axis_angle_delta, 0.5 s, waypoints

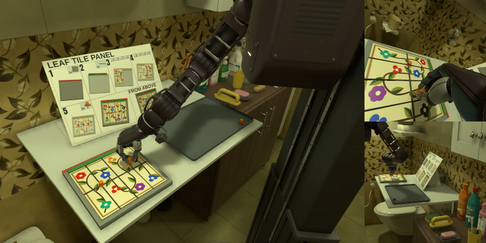R 394 -45 70, 4 -1 -100, 99 11 3, 6, tips 13 30 105, 20 48 105, 5 49 105, -8 35 50, -18 34 45. Base. Camera 229 502 577, 3 -83 -55, -100 -7 5

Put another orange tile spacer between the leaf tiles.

position: 3.1 3.1 -2.2; rotation: 0.29 -0.63 0.72 0.7; gripper: 0.0; thumb: 0.0 0.7 -0.2; index: -0.1 -0.3 -0.1; middle: 0.0 -0.4 -0.2; ring: 0.0 0.0 0.0; little: 0.0 0.0 -0.1
base: 0.0 0.0 0.0
